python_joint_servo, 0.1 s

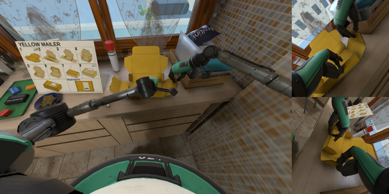R joints 70 49 -72 91 96 -57 -54, 532 -141 98, 21 -3 -98, 13 99 0, 0, tips 15 38 124, 24 49 125, 6 53 125, -10 43 56, -22 42 51. L joints 47 27 -67 115 10 -83 63, 459 -16 72, 18 -3 -98, -97 16 -18, 12, tips 16 -41 123, 22 -79 129, 6 -56 125, -10 -43 56, -22 -41 51. Torso joints 344. Base. Head 3 50. Camera 93 5 494, 61 4 -79, 6 -100 0
right.servo_j([1.217, 0.864, -1.258, 1.584, 1.675, -1.001, -0.934])
right.gripper.move(0.000)
right.move_thumb(0.015, 0.038, 0.124)
right.move_index(0.024, 0.049, 0.125)
right.move_middle(0.006, 0.053, 0.125)
right.move_ring(-0.010, 0.043, 0.056)
right.move_little(-0.022, 0.042, 0.051)
left.servo_j([0.817, 0.464, -1.176, 2.009, 0.178, -1.450, 1.103])
left.gripper.move(0.012)
left.move_thumb(0.016, -0.041, 0.123)
left.move_index(0.022, -0.079, 0.129)
left.move_middle(0.006, -0.056, 0.125)
left.move_ring(-0.010, -0.043, 0.056)
left.move_little(-0.022, -0.041, 0.051)
torso.move(0.344)
base.move(0.000, 0.000, 0.000)
head.move(0.059, 0.876)

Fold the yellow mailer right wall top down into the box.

right.servo_j([1.217, 0.862, -1.259, 1.584, 1.673, -1.000, -0.933])
right.move_thumb(0.020, 0.058, 0.116)
right.move_index(0.020, 0.038, 0.120)
right.move_middle(0.005, 0.044, 0.120)
right.move_little(-0.021, 0.041, 0.051)
left.servo_j([0.867, 0.501, -1.104, 2.023, 0.346, -1.427, 0.977])
left.gripper.move(0.015)
left.move_thumb(0.016, -0.039, 0.123)
left.move_index(0.022, -0.081, 0.129)
left.move_middle(0.006, -0.058, 0.125)
left.move_ring(-0.010, -0.043, 0.057)
left.move_little(-0.021, -0.041, 0.052)
